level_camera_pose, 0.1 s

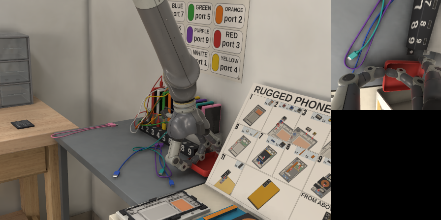R 92 451 972, 16 98 13, 78 -21 59, 0, tips 0 -13 158, 30 95 176, 0 9 160, -30 94 176. Base. Camera 473, 1 29 96, 100 -4 0
R523613493516598513578479559000t500500500i500500500m500500500r500500500 B500500500

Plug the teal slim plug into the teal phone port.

R528613496517598513578479559000t500505497m500491495
